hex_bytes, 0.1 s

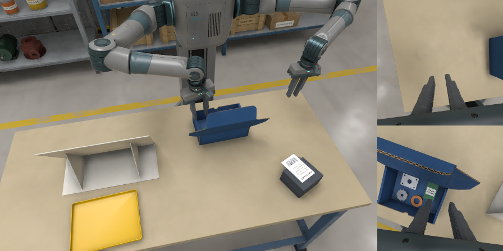R 18 875 765, 7 100 3, -92 7 -39, 42. L 461 917 919, -11 99 -3, -97 -11 -22, 25. Base. Camera 1068, -3 78 63, 100 4 0

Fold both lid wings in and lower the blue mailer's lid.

7D68FC7EE83B808857DC28E08E07F57CB7FE80ECD0800800800
